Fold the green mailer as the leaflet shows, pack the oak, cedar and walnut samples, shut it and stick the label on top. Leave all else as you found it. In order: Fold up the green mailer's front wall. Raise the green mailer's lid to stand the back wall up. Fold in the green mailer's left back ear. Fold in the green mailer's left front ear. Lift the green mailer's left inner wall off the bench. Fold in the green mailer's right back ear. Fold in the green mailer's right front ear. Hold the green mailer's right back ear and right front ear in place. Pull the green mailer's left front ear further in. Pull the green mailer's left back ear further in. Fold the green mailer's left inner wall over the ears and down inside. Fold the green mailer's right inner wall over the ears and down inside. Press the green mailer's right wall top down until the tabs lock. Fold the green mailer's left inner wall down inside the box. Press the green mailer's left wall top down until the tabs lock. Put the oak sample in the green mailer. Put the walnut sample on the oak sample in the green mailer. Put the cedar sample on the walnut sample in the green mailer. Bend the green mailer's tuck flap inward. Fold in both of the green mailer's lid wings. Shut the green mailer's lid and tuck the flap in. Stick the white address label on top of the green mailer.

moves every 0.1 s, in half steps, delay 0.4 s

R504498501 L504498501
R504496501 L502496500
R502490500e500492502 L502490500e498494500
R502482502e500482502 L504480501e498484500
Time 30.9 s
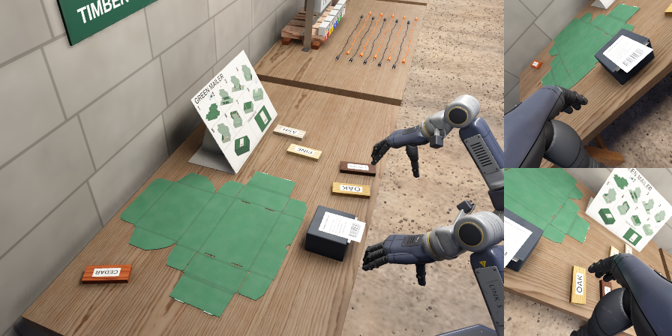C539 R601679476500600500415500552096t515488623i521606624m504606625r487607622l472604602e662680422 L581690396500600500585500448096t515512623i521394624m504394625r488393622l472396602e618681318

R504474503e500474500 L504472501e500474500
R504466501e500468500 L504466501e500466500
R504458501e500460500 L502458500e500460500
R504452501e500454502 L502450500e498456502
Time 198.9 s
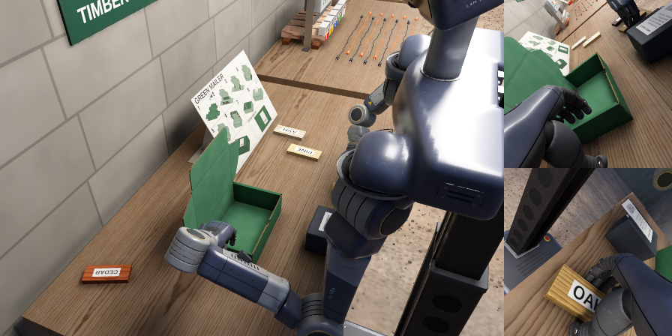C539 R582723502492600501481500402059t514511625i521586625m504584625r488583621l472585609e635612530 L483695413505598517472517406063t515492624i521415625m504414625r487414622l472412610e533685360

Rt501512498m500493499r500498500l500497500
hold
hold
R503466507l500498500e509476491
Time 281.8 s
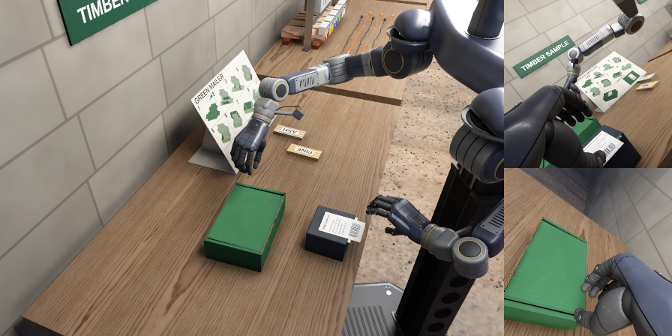C539 R500689488492599488445486418023t515528624i521566625m504566625r487566622l472568609e573650569 L584689436460573555543568441052t515486624i521420625m504420625r487420621l473417609e672651428

L469508516t500496500i500504500m500505500r500504500l500504500
L472504514t500496500i500504500m500505500r500504500l500504500
L483502507t500496500i500504500m500505500r500504500l500504500
Lt500496500i500504500m500505500r500504500l500504500
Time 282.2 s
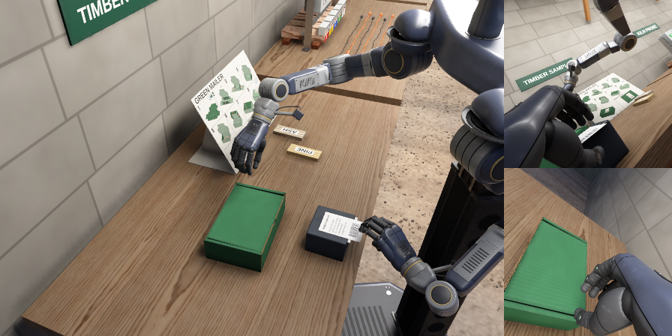C539 R500689488492599488445486418023t515528624i521566625m504566625r487566622l472568609e573650569 L580706438461555573526583451038t515480624i521428625m504428625r487427621l473424609e662667419

Lt500496500i500504500m500505500r500504500l500505500
Lt500496500i500504500m500505500r500504500l500505500
Lt500496500i500504500m500505500r500504500l500505500
Lt500495500i500505500m500505500r500504500l500505500
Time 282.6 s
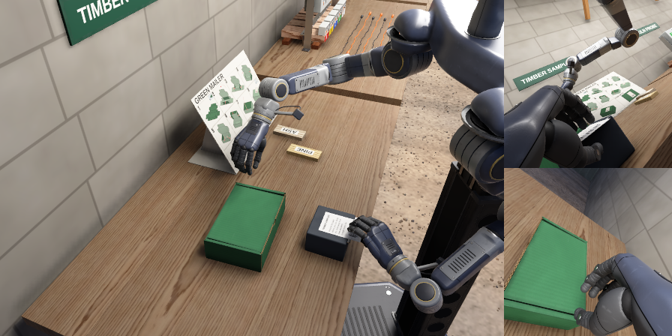C539 R500689488492599488445486418023t515528624i521566625m504566625r487566622l472568609e573650569 L574707441461556573526583451028t515476624i521432625m504434625r487432621l473429609e659670418

Li500505500m500505500r500504500l500505500
Lt500495500i500505500m500505500r500504500l500505500
Lt500495500i500505500m500501500r500504500l500506500
Lt500495500i500505500m500500499r500504500l500506500
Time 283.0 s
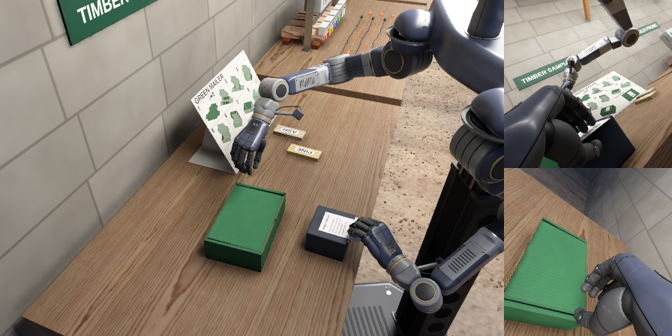C539 R500689488492599488445486418023t515528624i521566625m504566625r487566622l472568609e573650569 L574707441461556573526583451018t515471624i521437625m504440625r487437621l473434609e659670418

Lt499495500i500505500r500504500l500506500
Lt499495500i500501500r500504500
Lt500495500i500500499r500505500
Lt500497499i500505499r500505500l500502500
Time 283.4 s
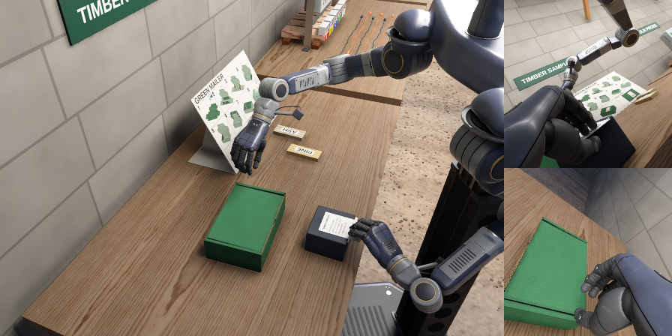C539 R500689488492599488445486418023t515528624i521566625m504566625r487566622l472568609e573650569 L574707441461556573526583451007t516465624i521443625m504443626r487442621l473441609e659670418

Lt501492497i500508498m501502500r500501499
Lr501503499
L500502500t501491497i499507498m500503499l500502500
Lm500502499r500501499
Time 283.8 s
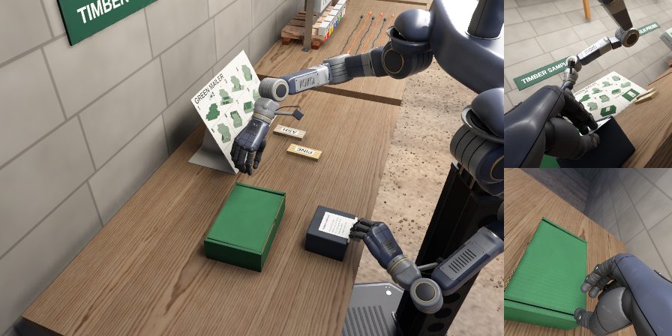C539 R500689488492599488445486418023t515528624i521566625m504566625r487566622l472568609e573650569 L574707440461556573526583451004t515462625i521444626m504443625r487446622l473447610e659670418

Lt500491497i499507498r500502499
L500494500t500490497i500508497m500502499
L498480502t501489496
L493468503t501488496i499509497m500502499
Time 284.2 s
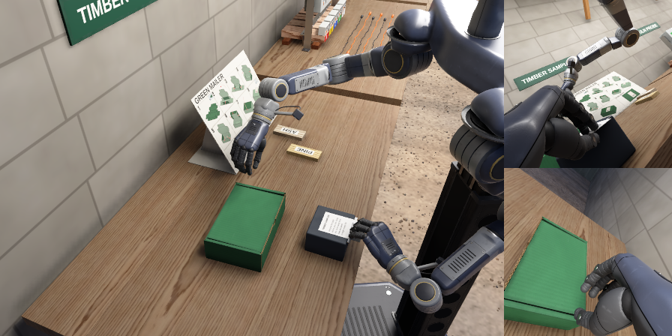C539 R500689488492599488445486418023t515528624i521566625m504566625r487566622l472568609e573650569 L574707440461556573526583451002t516462625i521445626m504444625r488447622l473448610e659670418

L493464505
L493462505t501490496i499509496m500502499
L489462504t502489496i499509496m500503499
L483458507t502488495i499510496m500504498r500501500
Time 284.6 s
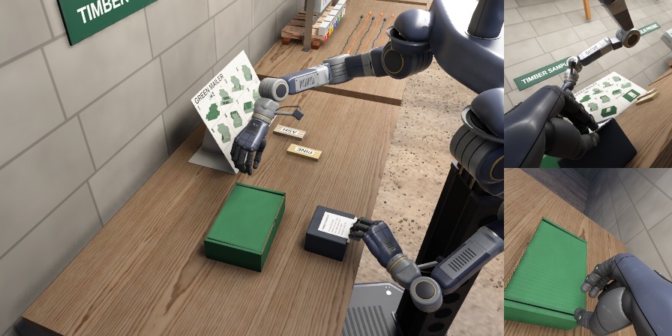C539 R500689488492599488445486418023t515528624i521566625m504566625r487566622l472568609e573650569 L574705441461556573526583451000t516460624i522446626m504446624r488449621l473450610e660669418

L474448512t502487495
L468440513
L465438515
L474452512
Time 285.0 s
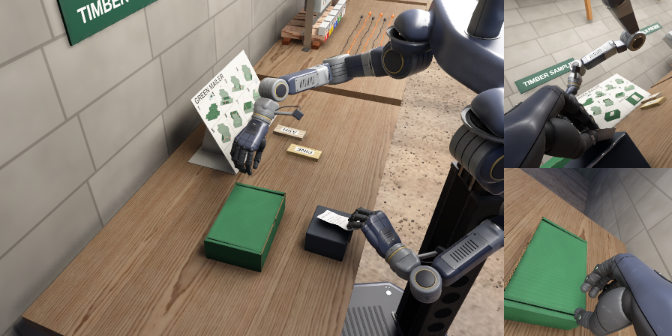C539 R500689488492599488445486418023t515528624i521566625m504566625r487566622l472568609e573650569 L571697442461556573526583450000t515457623i521448626m504445625r488449621l473450610e661668419

L489478504
L500494500
hold
hold
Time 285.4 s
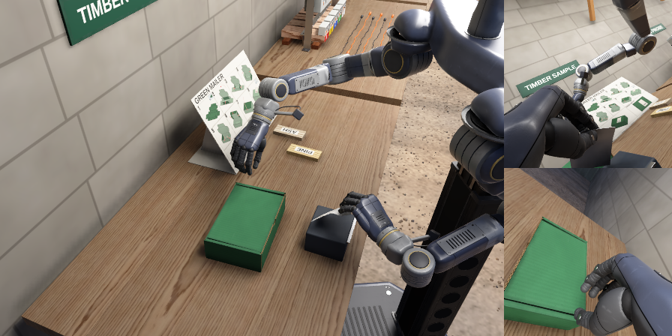C539 R500689488492599488445486418023t515528624i521566625m504566625r487566622l472568609e573650569 L564685445461556573526583450000t515457623i521447626m504445624r488450621l473450610e659670418

L454500509500496500500
L404500520500492500500t502488496i499511496m501505498r500501500
L385500523500490500500
L385500523500490500500
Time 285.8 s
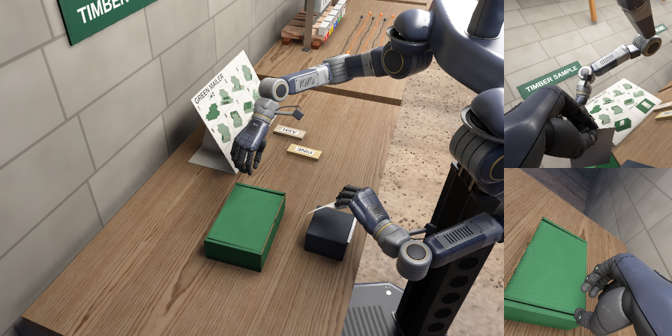C539 R500689488492599488445486418023t515528624i521566625m504566625r487566622l472568609e573650569 L563682446461556573526583450000t515457623i521447626m504445624r488450621l473450610e658671417

L387498523500488500500
L389496523500488502500
L389498523500490502500
L389500523500490500500
